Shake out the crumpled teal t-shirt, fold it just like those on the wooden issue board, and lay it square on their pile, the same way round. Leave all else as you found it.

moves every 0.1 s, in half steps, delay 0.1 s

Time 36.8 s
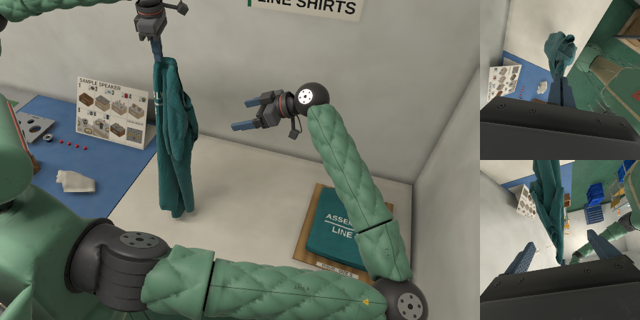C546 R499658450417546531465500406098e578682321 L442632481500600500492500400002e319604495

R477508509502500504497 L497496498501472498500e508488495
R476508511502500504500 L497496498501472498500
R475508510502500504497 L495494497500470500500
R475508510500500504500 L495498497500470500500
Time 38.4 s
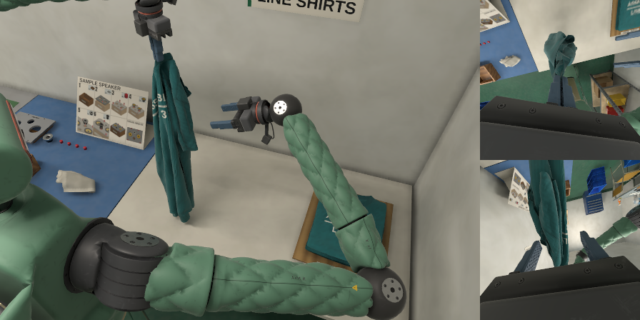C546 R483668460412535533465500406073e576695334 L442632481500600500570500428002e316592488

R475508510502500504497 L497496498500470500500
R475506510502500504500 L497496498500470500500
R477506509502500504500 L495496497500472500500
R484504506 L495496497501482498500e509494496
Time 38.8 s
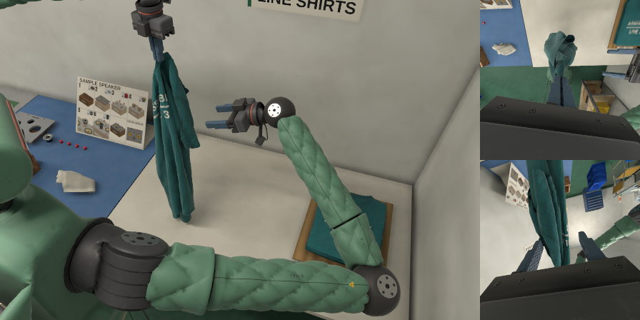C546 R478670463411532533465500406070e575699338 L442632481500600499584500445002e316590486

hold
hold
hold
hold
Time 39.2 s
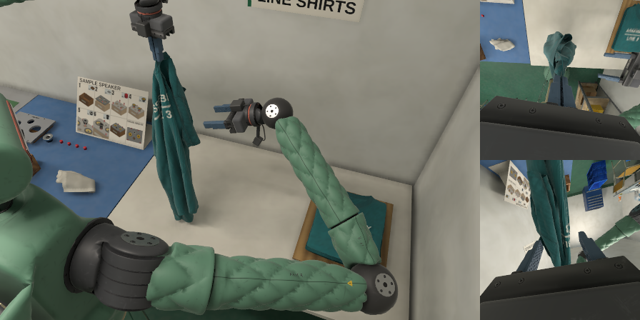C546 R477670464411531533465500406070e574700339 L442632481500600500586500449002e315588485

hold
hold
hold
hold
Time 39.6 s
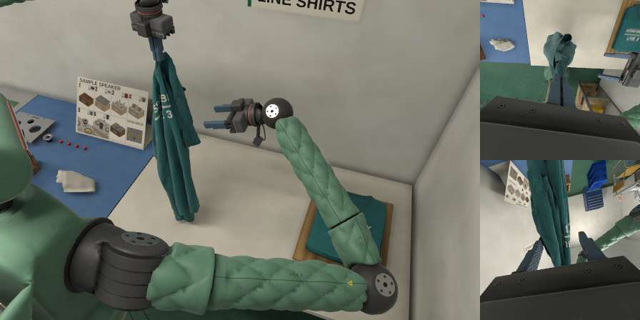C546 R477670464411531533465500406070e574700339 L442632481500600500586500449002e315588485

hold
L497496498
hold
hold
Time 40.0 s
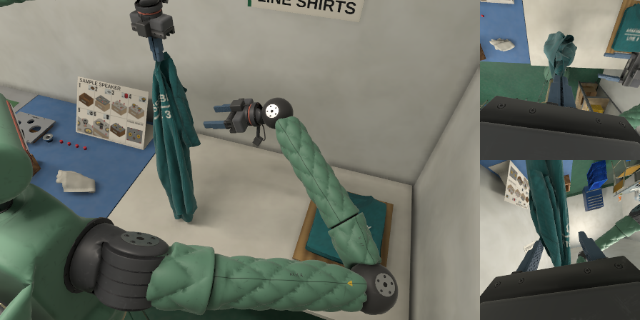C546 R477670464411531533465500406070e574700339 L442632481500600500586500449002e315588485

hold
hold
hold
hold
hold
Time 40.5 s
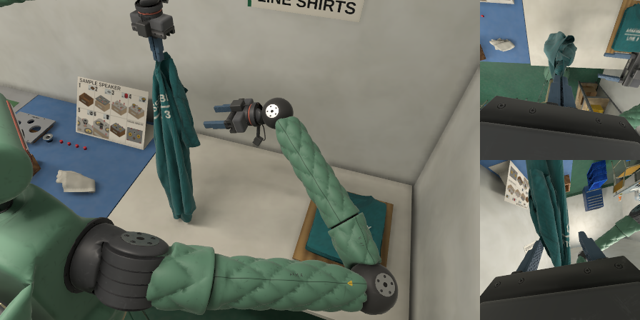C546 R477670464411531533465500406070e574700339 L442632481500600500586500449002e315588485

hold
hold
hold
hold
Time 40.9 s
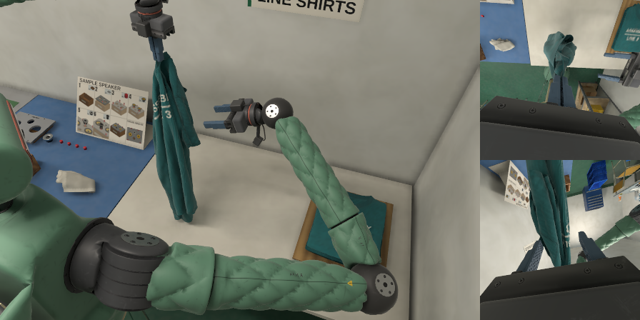C546 R477670464411531533465500406070e574700339 L442632481500600500586500449002e315588485

hold
hold
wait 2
R493494500 L497496498500490500500
R486492503501500503497 L497496498500480500500
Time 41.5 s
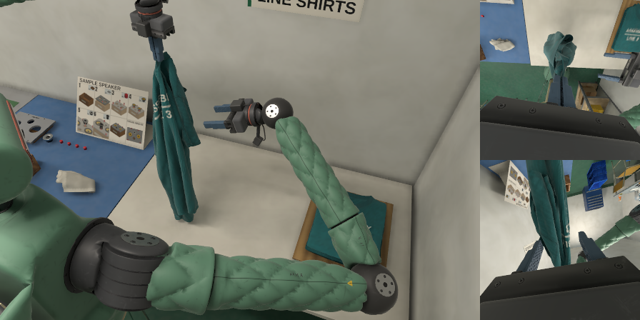C546 R477670464411531533465500406070e574700339 L442632481500600500586500450002e315588485

R485490505e497504524 L494496498500476500500
R485490505e498506522 L494496498500476500500
R486490503 L495496497500476500500
R485492502 L498496496500476500500
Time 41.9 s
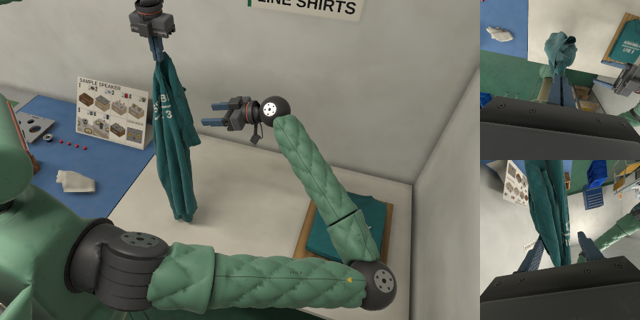C546 R475669465410530533465500406067e574700341 L442632481500600500594500465002e315586484

R486492503501500503500 L497496498500476500500
R485490505 L497496498500476500500
R487492506502500501497 L497498498500476500500
R485490505502500501500 L497498498500476500500
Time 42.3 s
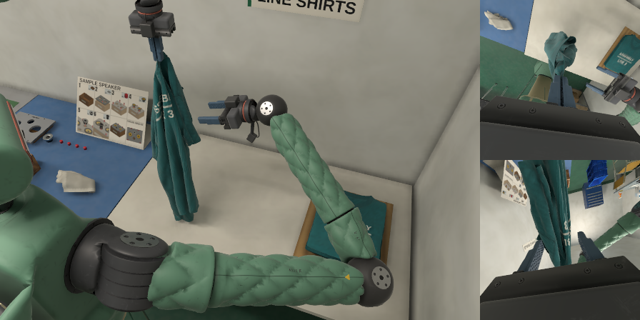C546 R473668466410529533465500406067e574701344 L442632481500600500598500482002e315584482

R486492503 L494496498500476500500e512490496
R486490503 L495496497500476500500
R485490505501500503500 L495496497500476500500
R485492505501500503497 L497498498500476500500
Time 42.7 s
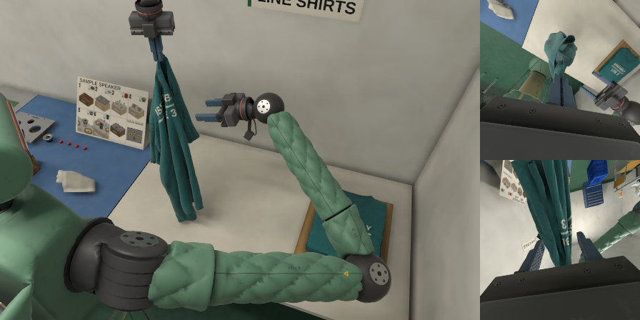C546 R470667467410528533465500406064e573702347 L442632481500600500600500499002e314581480

R487492506 L496496500500476500500
R488490504 L497496498500476500500
R486490503502500501500 L497496498500476500500
R485492502 L495496497500478500500
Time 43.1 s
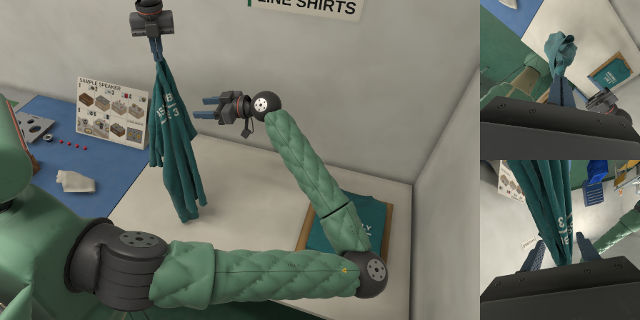C546 R468665469409526533465500406061e573703350 L442632481500600499599500517002e314579478

L495496497500486500500
hold
R497496498
hold
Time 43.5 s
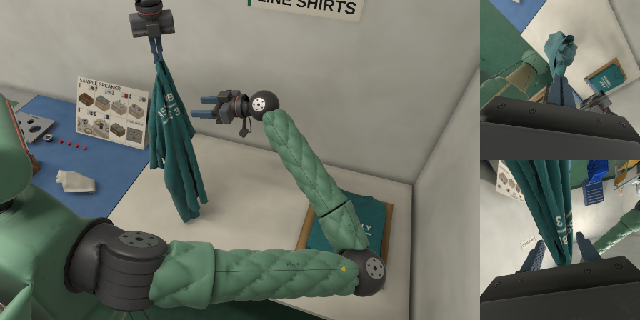C546 R467665469409526533466500406061e572703351 L442632481500600499597501525002e314578477

hold
hold
R496496500
L495496497
hold
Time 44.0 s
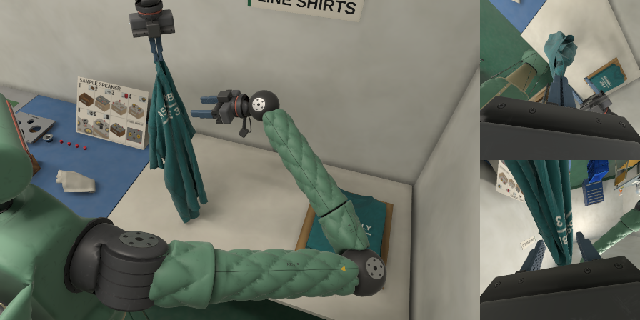C546 R467665469409526533465500406061e572703351 L442632481499600499597501525002e314578477

hold
hold
hold
hold
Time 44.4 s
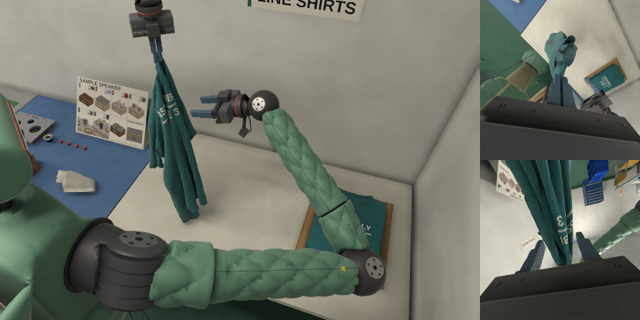C546 R467665469409526533465500406061e572703351 L442632481500600499597501525002e314578477

hold
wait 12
R489492524501500503493
R482488548503500507487
R472488558502500508500e478526571 L496496500
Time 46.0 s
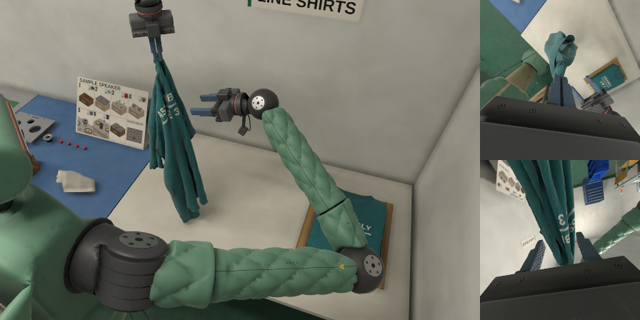C546 R466664473409524533466500406058e572704353 L442632480499600499597501525002e314578477

R468492553502502508496
R463490540503502507500
R457494530503500507500
R452496524
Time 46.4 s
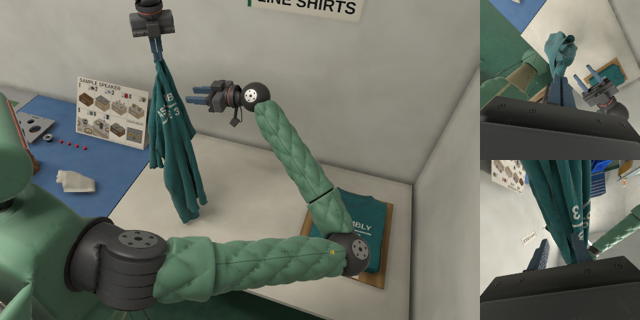C546 R460663483408519534465500406044e568708366 L442632481499600499597501525002e314578477

R449500520
R464498512e487504535
hold
hold
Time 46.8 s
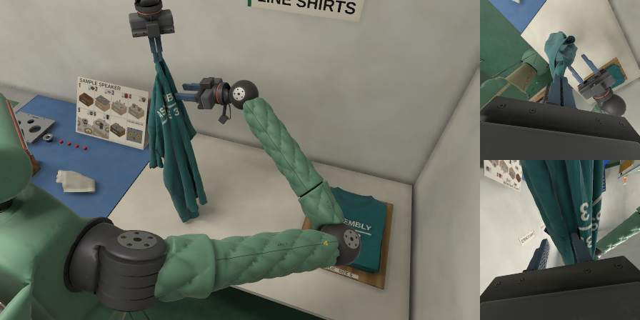C546 R452663487408517534465500406044e565710374 L442632481500600499597501525002e315577477

hold
hold
hold
R494498498
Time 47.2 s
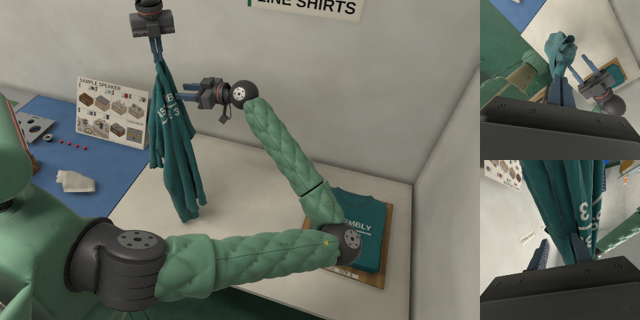C546 R453663487408517534465500406044e565710374 L442632481499600499597501525002e315577477

hold
R494496498
hold
hold
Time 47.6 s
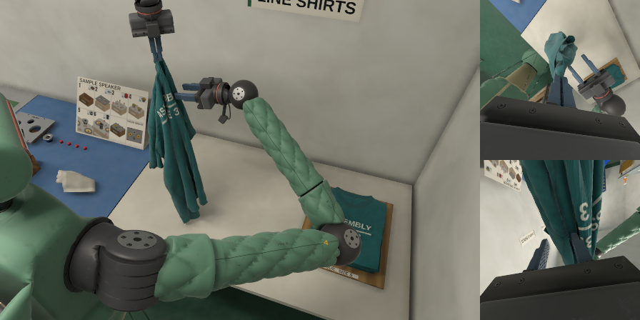C546 R452663487408517534465500406044e565710374 L441632481500600499597501525002e314578477

hold
hold
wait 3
R489492502
R482488505
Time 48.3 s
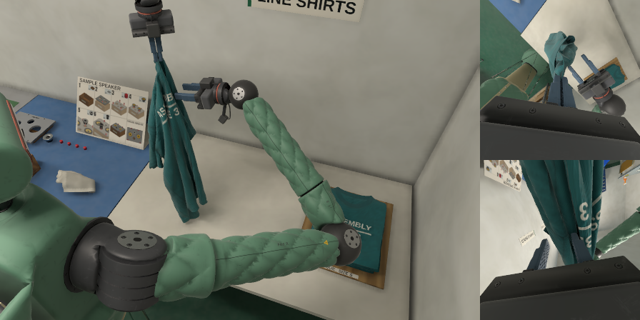C546 R452663487408517534465500406044e565710374 L442632481500600499597501525002e315577477

R479488508
R479490508501502498500
R478492505
R478494505
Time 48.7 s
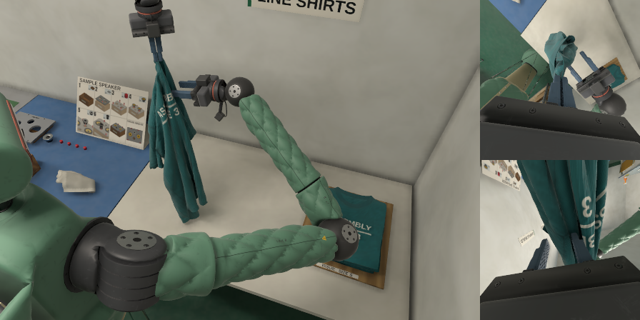C546 R449662489408518534465500406044e564709378 L442632481500600499597501525002e315578477

R476496504
R478498505
R483498504
hold
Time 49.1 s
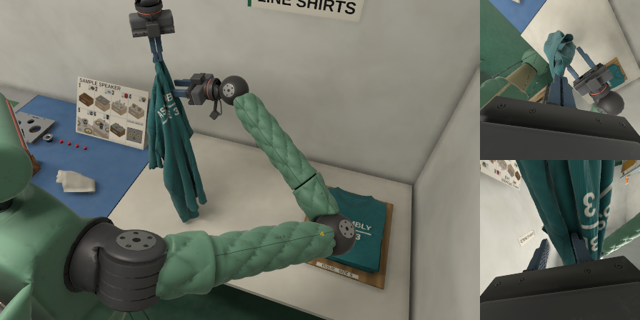C546 R445661490408518535465500406044e562709382 L442632481499600499597501525002e315577477

hold
hold
hold
hold
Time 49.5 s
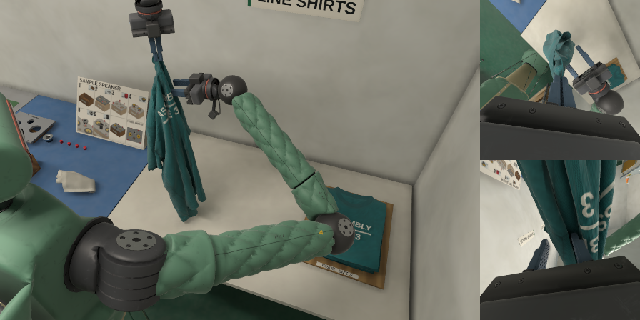C546 R444661491408518535465500406044e562709382 L442632481499600499597501525002e315577477

hold
hold
hold
hold
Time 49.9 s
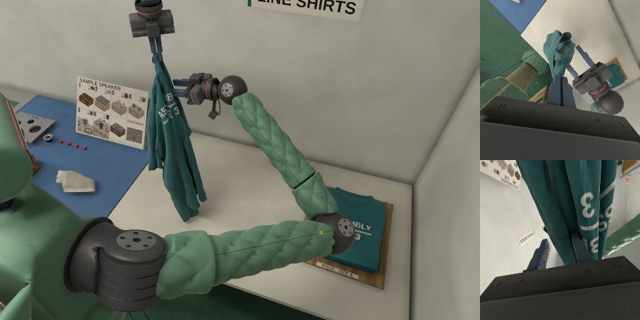C546 R444661491408518535465500406044e562709382 L442632481499600499597501525002e315577477

hold
hold
hold
R511492490
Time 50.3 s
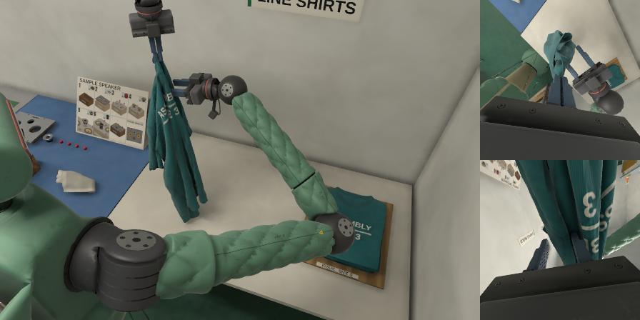C546 R444661491408518535465500406044e562709382 L442632481499600499597501525002e315577477

R526486486e508498484
R526482486
R519478489
R507472493
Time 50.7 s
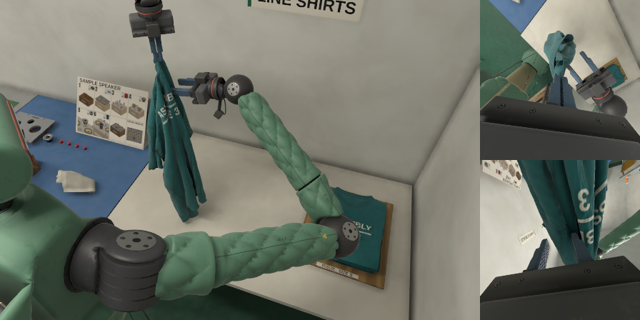C546 R449659488408518535465500406044e564707379 L442632481499600499597501525002e315578477

R499466497
R494468498
R494472498
R487480501
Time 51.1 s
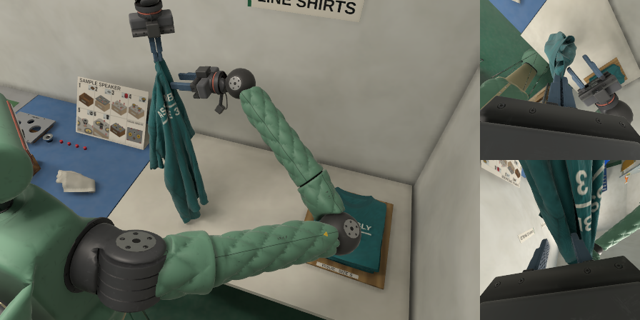C546 R450653488408518535465500406044e565705380 L441632481500600499597501525002e314578477

R476488504
R464494508e487500532
R460494510e484500537
R471496508e488502526
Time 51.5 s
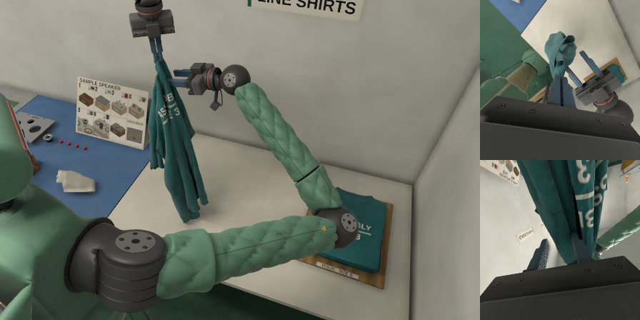C546 R445651489408518535465500406044e564703383 L442632481499600499597501525002e315578477

R486498503
hold
hold
hold
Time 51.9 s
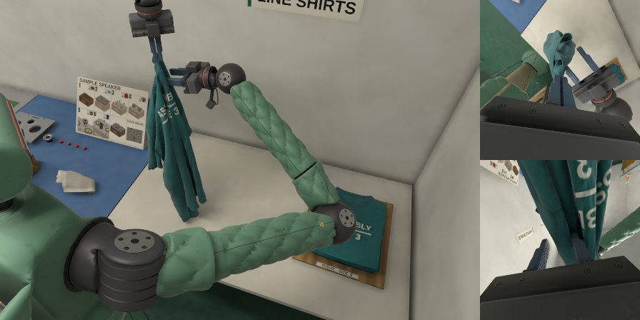C546 R443651490408518535465500407044e563703386 L442632481500600499597501525002e315578477

hold
hold
hold
hold
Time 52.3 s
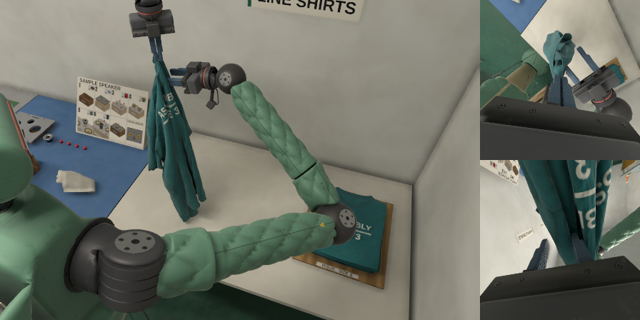C546 R443651490408518535465500407044e563703386 L442632481499600499597501525002e315578477

R494506498
R494514498
R496520500
R496520500
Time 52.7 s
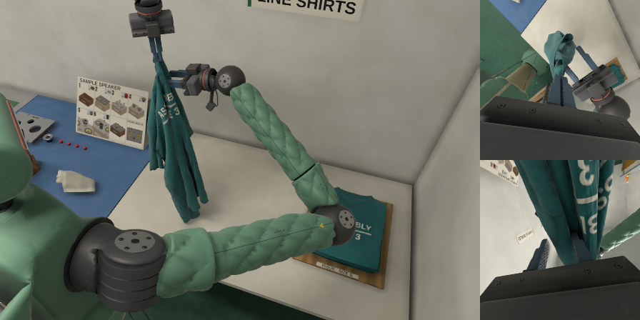C546 R443654491408518535465500406044e563704386 L442632481499600499597501525002e315578477

R494520498
R494520498
R494520498
R496518500
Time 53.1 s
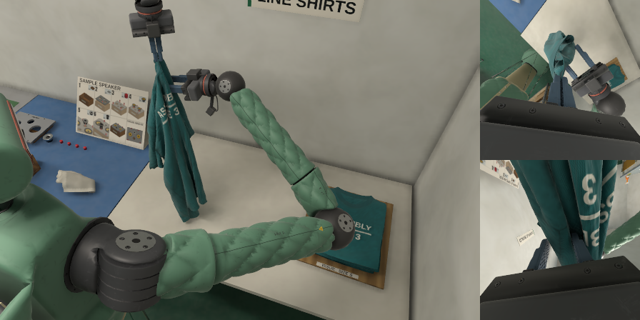C546 R443658491408518535465500406044e562707384 L442632481499600499597501525002e315578477

R496510500
hold
hold
hold
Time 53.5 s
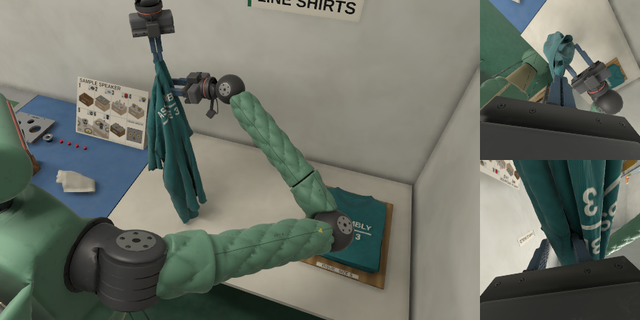C546 R443661491408518535465500406044e562708384 L442632481499600499597501525002e315578477

hold
hold
hold
hold
